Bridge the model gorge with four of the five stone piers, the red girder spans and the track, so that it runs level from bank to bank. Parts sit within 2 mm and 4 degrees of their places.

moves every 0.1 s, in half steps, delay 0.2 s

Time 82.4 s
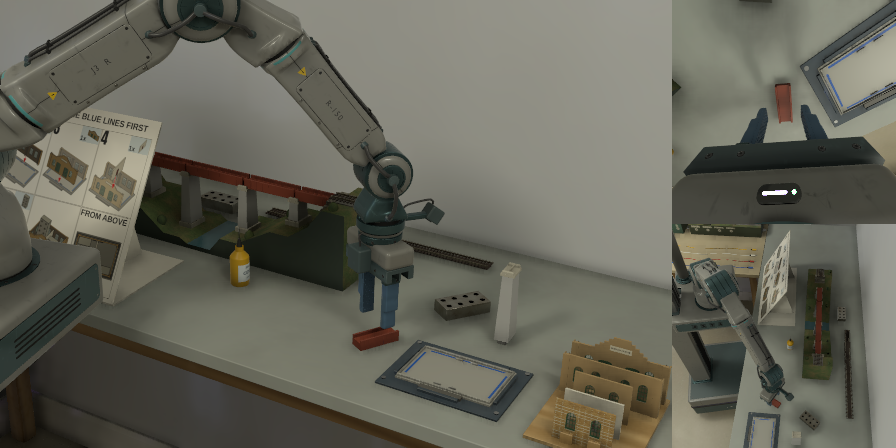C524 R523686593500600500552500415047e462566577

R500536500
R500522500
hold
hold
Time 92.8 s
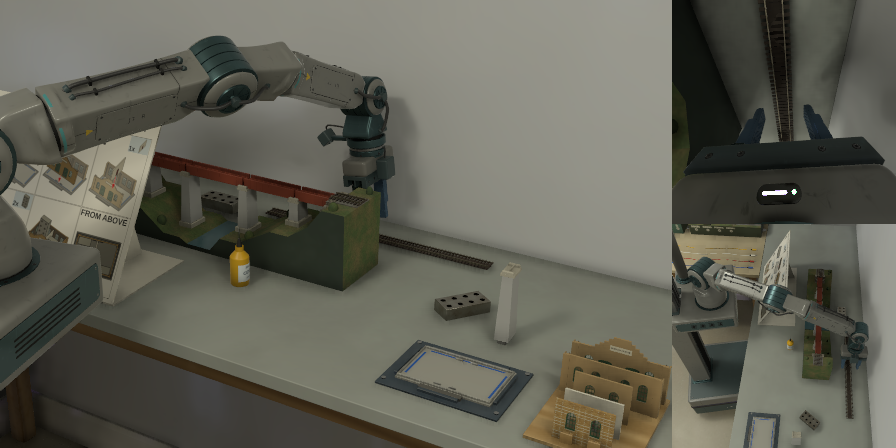C524 R522688688512599493548500588055e461606627

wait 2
R499514498499502498500
R501526497499504498500
R501532497
R501530497
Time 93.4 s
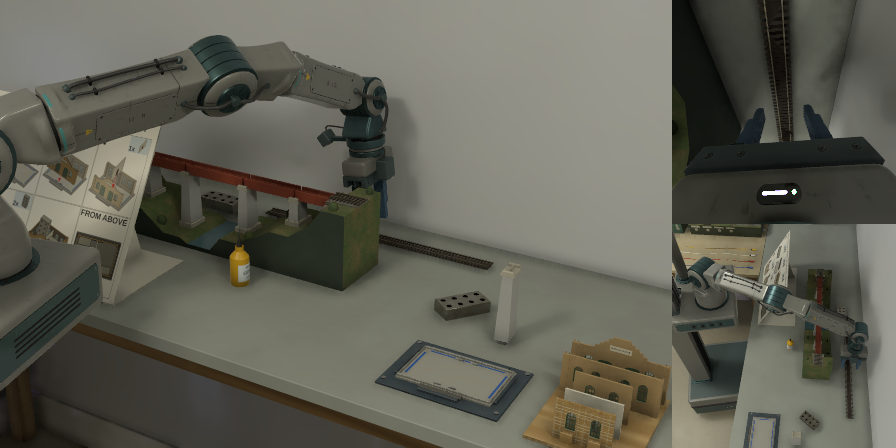C524 R522689687512599493548500588055e461606627

R499520498
hold
hold
R500500500500500500471
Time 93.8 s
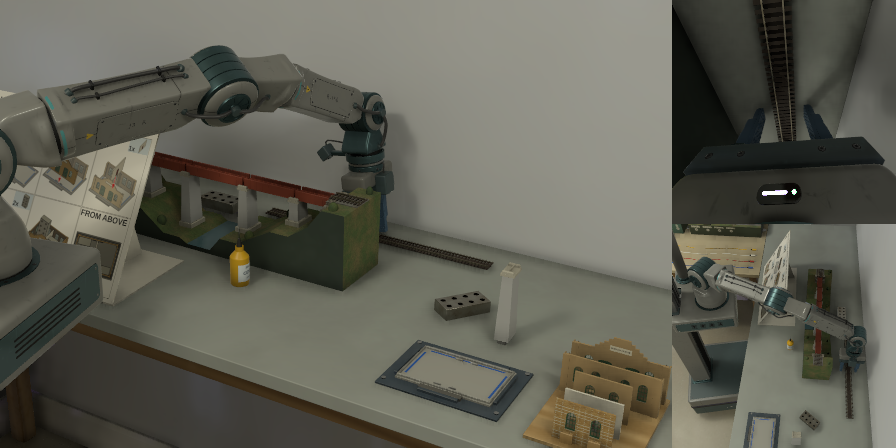C524 R522695687512599493549500587055e461610627

hold
hold
R500500500
hold
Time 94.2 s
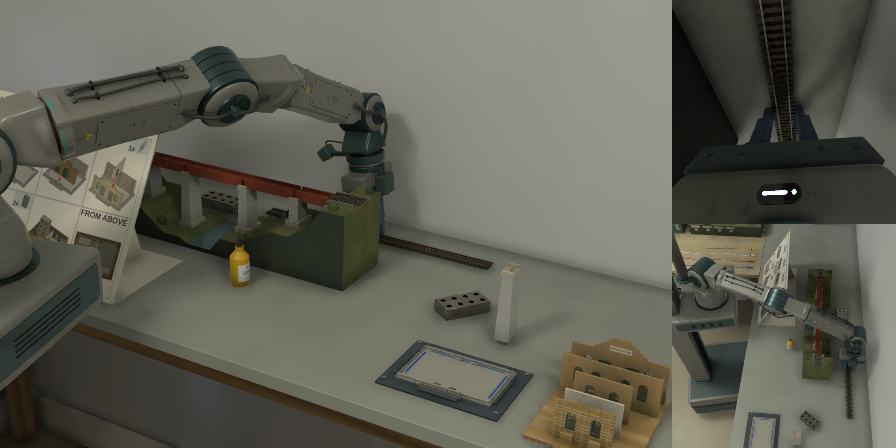C524 R522695687513599493549500587031e461610627

R500500500500500500494
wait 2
R500482500e505492491
R500460500
R502424499
R500398500
R496382500
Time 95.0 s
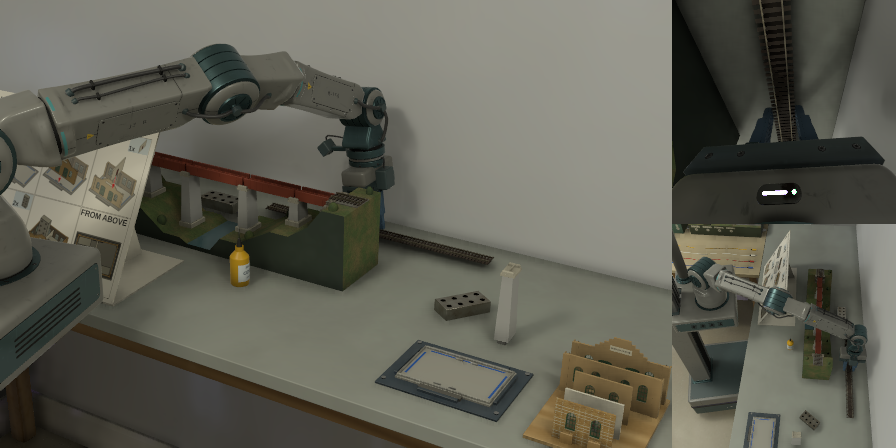C524 R522691687513599493549500587031e461608626

R487378500
R466380498
R444390497
R421408494
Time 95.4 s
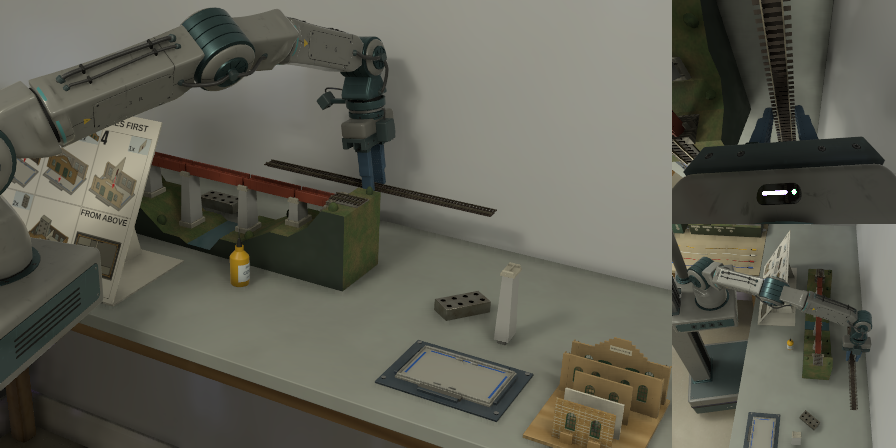C524 R521667687513599493549500587031e459593624

R401430495e463400462
R385452493500498500500e457406463
R379466494e451418470
R374474494e447428476
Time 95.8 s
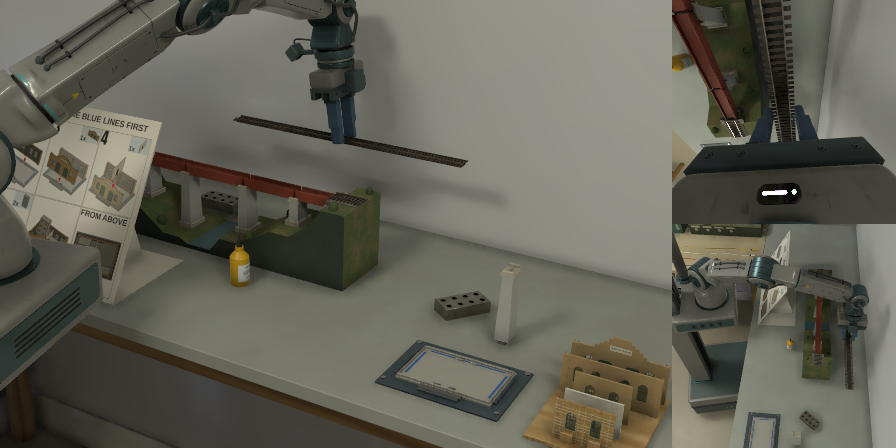C524 R505647686513599493549500587031e452570616

R376480493498500501500e448436482
R376492493e449446488
R377508495e451458494
R397538496e467478504
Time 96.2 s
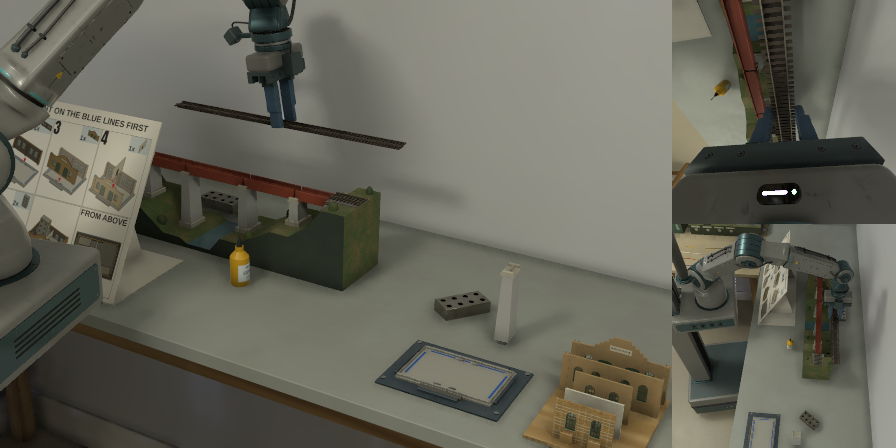C524 R478641684514599493549499587031e441553610

R424562497e485498516
R457568498e502512519
R482558499
R497536499
